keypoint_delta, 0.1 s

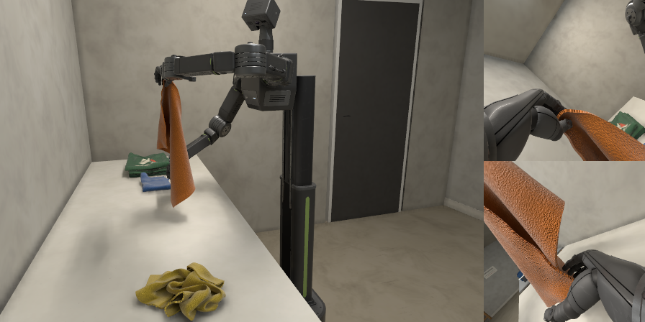R -273 397 1423, 69 14 -71, -72 0 -70, 65, tips 12 0 104, 18 78 105, 3 78 105, -10 79 102, -23 80 90. L -302 20 1363, -36 70 62, 21 71 -68, 0, tips 15 -40 102, 18 -52 107, 5 -47 105, -10 -42 102, -23 -44 92. Base. Camera 1372, 0 24 97, 100 2 0

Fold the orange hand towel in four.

R500500500497500497503500503t500501500i500499500m500500500r500496500l500497501 L500500500t503470478i498527487m500511494r500500500 B500500500
